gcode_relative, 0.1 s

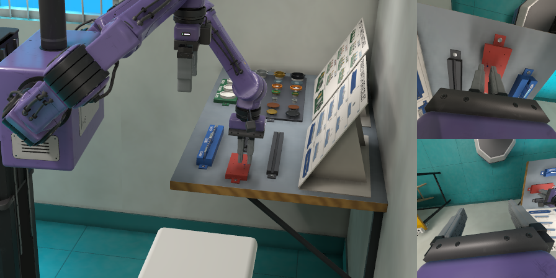R 387 -173 391, 0 0 -100, 0 100 0, 94. L 516 185 45, 0 0 -100, -100 8 0, 14. Base. Camera 530 -1562 868, -6 91 -40, 100 8 3

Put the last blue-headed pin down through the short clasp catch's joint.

T2 G91 G1 X-0.1 Y0.4 Z-1.2
